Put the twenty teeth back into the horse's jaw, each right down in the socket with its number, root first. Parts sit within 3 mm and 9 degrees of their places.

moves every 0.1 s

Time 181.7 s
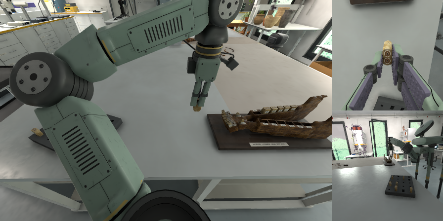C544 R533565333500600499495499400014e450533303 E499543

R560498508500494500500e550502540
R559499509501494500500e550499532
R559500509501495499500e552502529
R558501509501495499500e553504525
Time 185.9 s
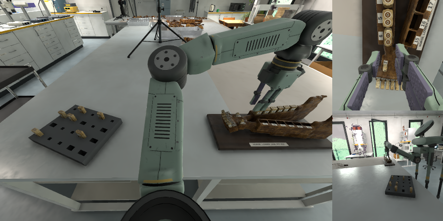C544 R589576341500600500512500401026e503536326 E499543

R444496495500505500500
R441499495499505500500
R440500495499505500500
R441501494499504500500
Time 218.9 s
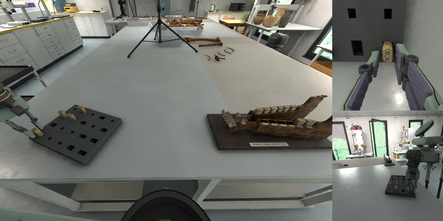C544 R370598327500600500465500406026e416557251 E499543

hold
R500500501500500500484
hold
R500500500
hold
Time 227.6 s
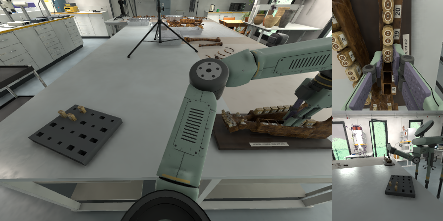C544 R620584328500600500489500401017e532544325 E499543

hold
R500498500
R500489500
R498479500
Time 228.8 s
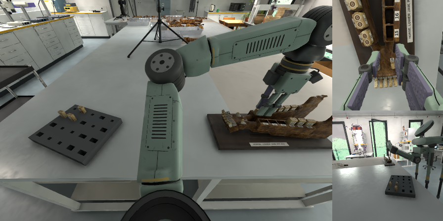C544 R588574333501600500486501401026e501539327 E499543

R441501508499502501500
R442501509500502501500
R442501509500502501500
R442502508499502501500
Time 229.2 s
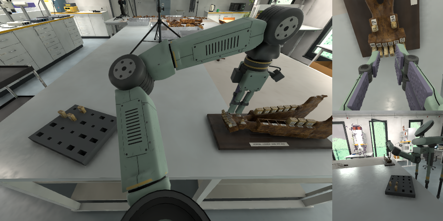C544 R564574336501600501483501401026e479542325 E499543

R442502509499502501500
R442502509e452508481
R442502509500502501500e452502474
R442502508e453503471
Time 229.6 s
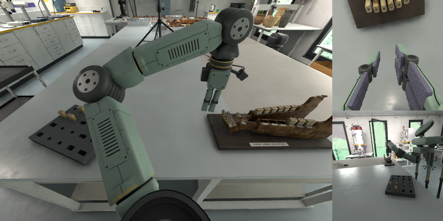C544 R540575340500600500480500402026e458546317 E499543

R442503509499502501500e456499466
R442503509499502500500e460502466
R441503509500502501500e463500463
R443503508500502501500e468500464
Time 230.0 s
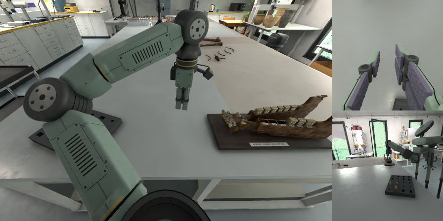C544 R519576343501600500478500402026e441546303 E499543

R443503509500502501500e472495461
R443503509e475497463
R442504509500502500500e478504468
R444504508e482503470
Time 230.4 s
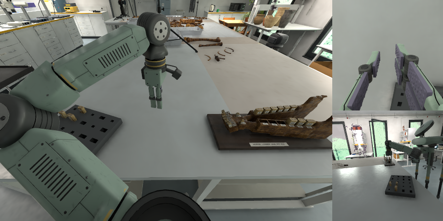C544 R493578347501600500475500403026e430547288 E499543

R443505508500502501500e485499469
R444504508e487501473
R442505509500502501500e488506478
R442506509e492499478
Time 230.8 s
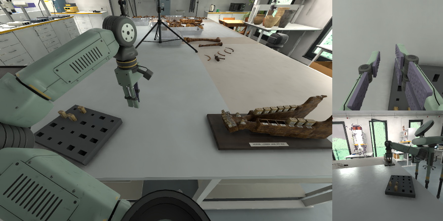C544 R469580350500600500472500404026e424548277 E499543

R443505509500502501500e495497481
R444504508e495502486
R444505508500502501500
R443505509500502500500
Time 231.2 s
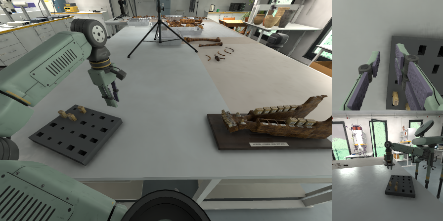C544 R445582353500600499470499405026e422549271 E499543

R443506509500502500500
R444506509501502501500e501495497
R443506509e503492500
R444504508501502501500
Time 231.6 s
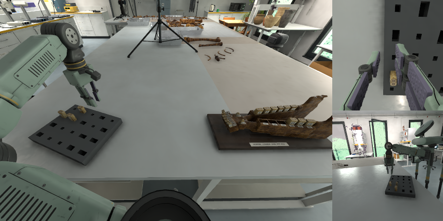C544 R421584357501600499467500405026e422549271 E499543

R447508509500502501500
R450511508
R464514507
R477516504
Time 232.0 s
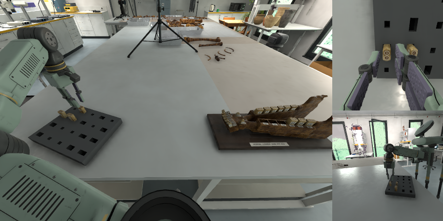C544 R402588359501600499466499406026e422552276 E499543

R490511503
R497504502
hold
hold
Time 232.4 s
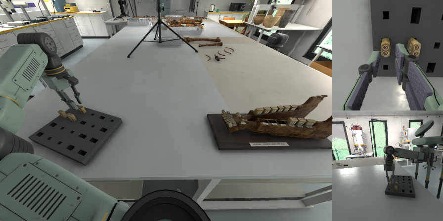C544 R399591360500600499466499406026e422553276 E499543

hold
hold
R501504502500501500500
R501509503501502500500
R501513502
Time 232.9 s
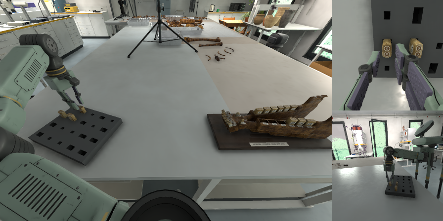C544 R399593361500600500464500407026e422554276 E499543

R500512501
R500509500
R500507500
R500505500
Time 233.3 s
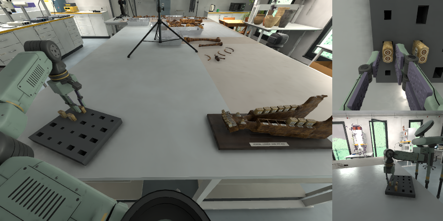C544 R399597361500600500464500407026e421556275 E499543

R500504500
hold
hold
hold
R500500500500500500486
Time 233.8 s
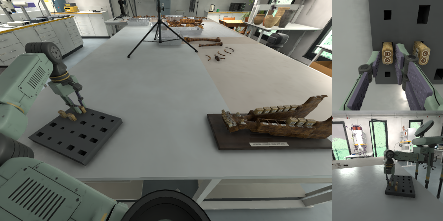C544 R399598361500600500464500407026e421557275 E499543

hold
hold
hold
hold
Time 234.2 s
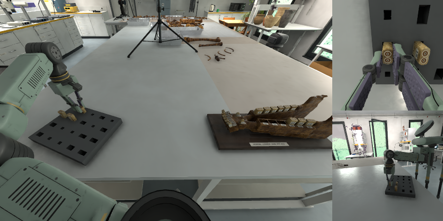C544 R399598361500600500464500407017e421557275 E499543

R500500500500500500493
R500500500500500500493
hold
R500496500500500500504
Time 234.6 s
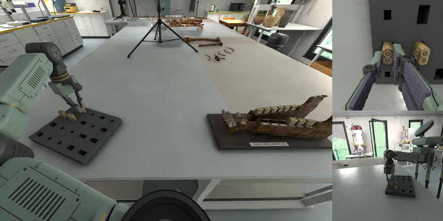C544 R399598361500600500464500407016e421557275 E499543

R500490501
R500480501
R500472500
R500468500
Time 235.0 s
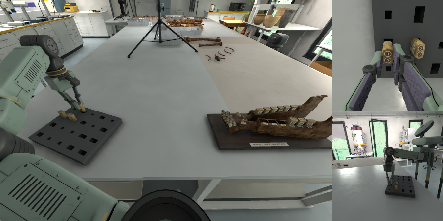C544 R399591361500600500464500407016e422553277 E499543

R500471500
R501480500
R500491500
R500497500
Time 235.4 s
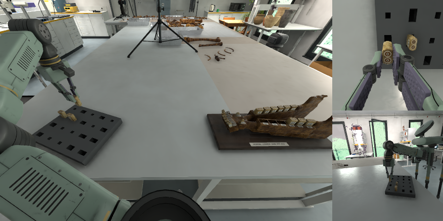C544 R399582361500600500464500407016e425549279 E499543

hold
hold
R513497498
R529494496500499500500
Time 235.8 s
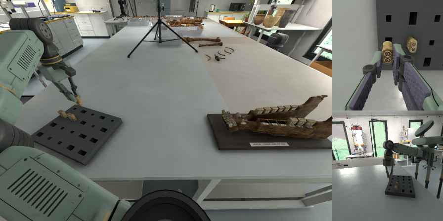C544 R403581361500600500464500407016e425549278 E499543

R544491493500498500500
R552489492
R557489491499498499500
R557489492499498499500
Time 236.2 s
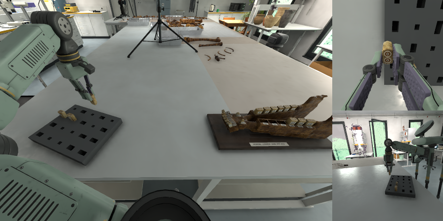C544 R421578358499600500466500406016e424546272 E499543

R559489492500498499500
R559489491500498499500
R558490491499498499500
R558490492499498499500
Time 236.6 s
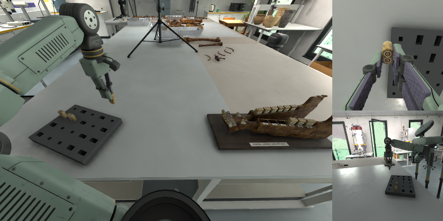C544 R447573354499600500470500405016e425541271 E499543

R560491492500498499500e509485506
R560491491500498499500e508492511
R560491491500498499500e507499518
R559492492499498499500
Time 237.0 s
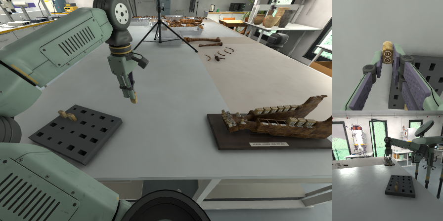C544 R469570351499600501472500404016e428538275 E499543

R558493492499498499500
R559493492500498499500
R560494491500498499500e516496526
R559495491500497499500e518497529
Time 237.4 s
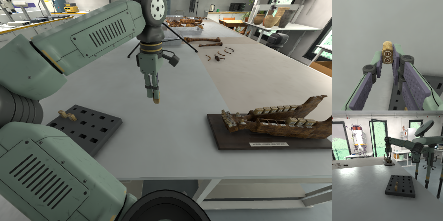C544 R495567347499600500475500403016e435534284 E499543

R560496492e521500533
R560495492500498500500e525497534
R558496491500498499500e528496532
R558497491500498499500e531499533
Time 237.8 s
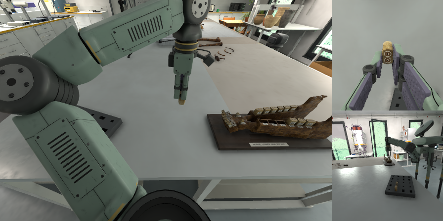C544 R520565343499600500479500402016e445532297 E499543

R557498491500498499500e534500533
R559498492500498499500e539504536
R558498492500498500500e541499531
R557499492500498500500e544501529
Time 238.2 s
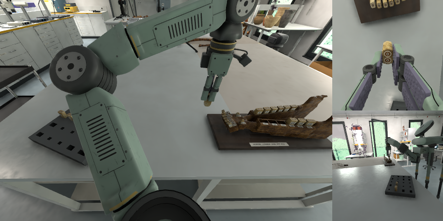C544 R544565340499600499481499402016e461533311 E499543

R558500491500498499500e547502527
R560501491500498499500e549500521
R558500492500498499500e551501519
R558499492501498499500e553505518
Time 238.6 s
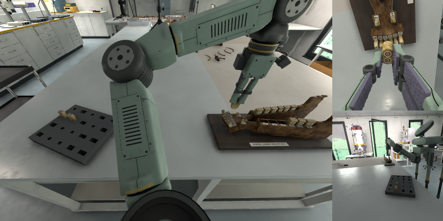C544 R565564336499600499484499401016e482532321 E499543

R558500492501498499500
R559501492500498499500
R559500491500498499500
R558500491501498499500
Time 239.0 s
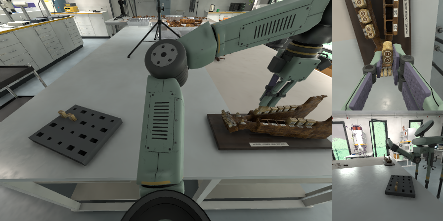C544 R592565332499600499487499401016e505533324 E499543

R555503492501498499500
R552506493
R539511495500499500500
R524513498
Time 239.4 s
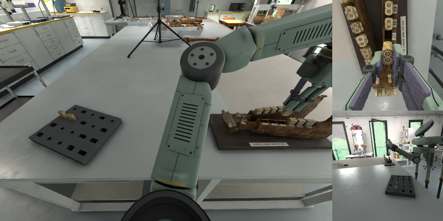C544 R611568329499600499489499401016e525534322 E499543

R511510500
R503504501
hold
hold
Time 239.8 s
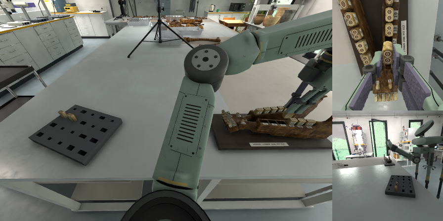C544 R613570329499600499489499401016e527535322 E499543

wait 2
R500502499501500499500
R500506497
R499508498
R499510499
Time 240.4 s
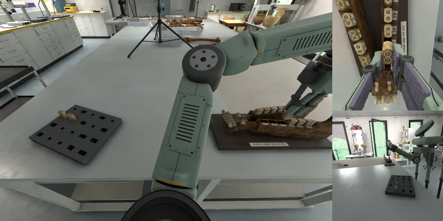C544 R613572329500600500489500401016e526535322 E499543

R500511500
R501511500
R500510500
R500511500
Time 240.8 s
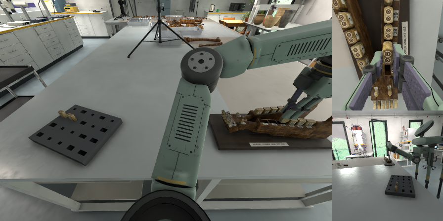C544 R613576329500600500489500401016e525537324 E499543

R500514500
R500516500
R500515500
R500513500
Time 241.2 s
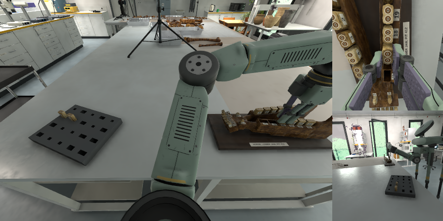C544 R613581329500600500489500401016e524539325 E499543

R500508500
R500504500
hold
R500501500
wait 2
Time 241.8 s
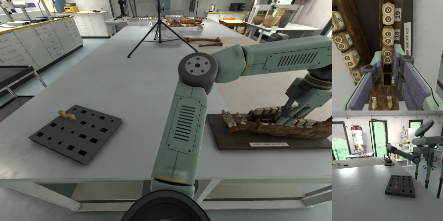C544 R613584329500600500489500401016e524540326 E499543

R500501500500500500510
hold
hold
hold
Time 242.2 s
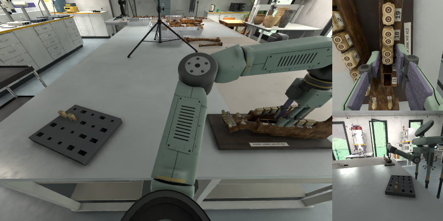C544 R613585329500600500489500401026e524540326 E499543

R500494500
R499483500
R493477500
R483478501
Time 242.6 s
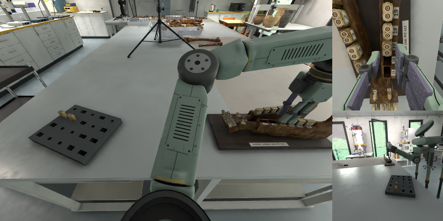C544 R611578329500600500489500401026e523538325 E499543

R470485504500501500500
R456490505
R448495506500501500500
R443498506500502500500
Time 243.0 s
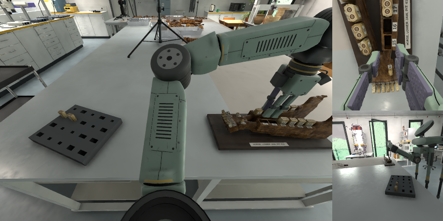C544 R593574331501600501488501401026e508536326 E499543

R443500505
R442501506499502501500
R442501506499502501500
R443501506499502501500
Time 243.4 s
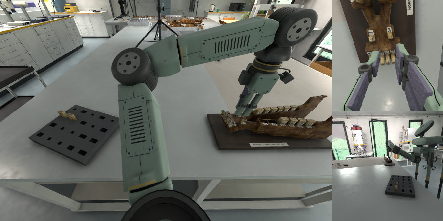C544 R569575333501600500485501401026e484537324 E499543

R443501506
R442501506500502501500
R443502506500502501500
R442502506499502501500
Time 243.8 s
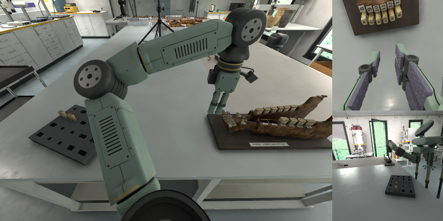C544 R546575335501600501482501402026e463542319 E499543

R443502506499502501500
R441502506e455506469
R442502506500502501500e457501464
R443502506500502501500e461496459
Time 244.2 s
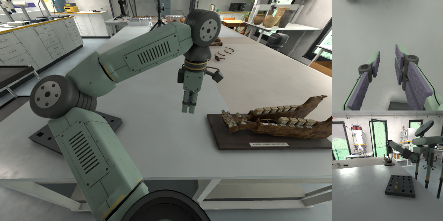C544 R525576337501600500480501402026e445546307 E499543

R442503506e464503461
R442503506499502501500e469501460
R444503506e473501461
R442503506500502501500e476497458
